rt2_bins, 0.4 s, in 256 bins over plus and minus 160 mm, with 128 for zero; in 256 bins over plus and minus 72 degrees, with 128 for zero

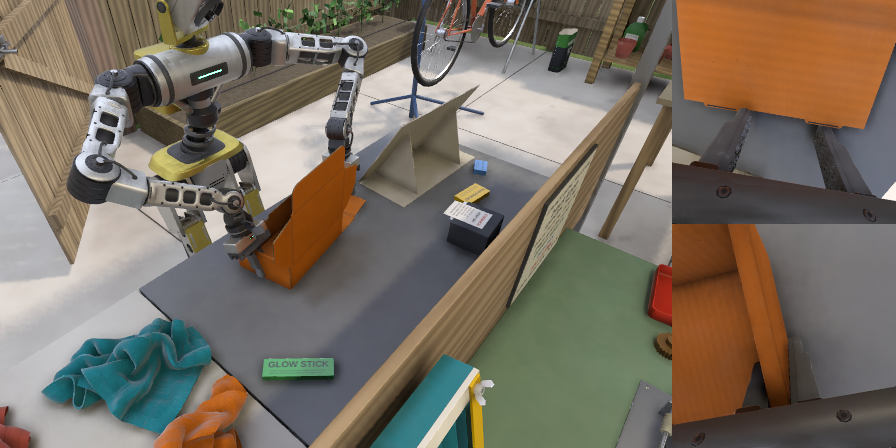R 449 -167 821, 39 7 -92, 16 -99 0, 10. L 368 252 819, 10 3 -99, -99 -8 -11, 58. Base. Camera 1126 -661 1659, -50 58 -64, 75 66 0

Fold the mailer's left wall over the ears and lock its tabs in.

0 128 128 128 128 128 128 233 127 129 134 128 124 147 120 128 128 128
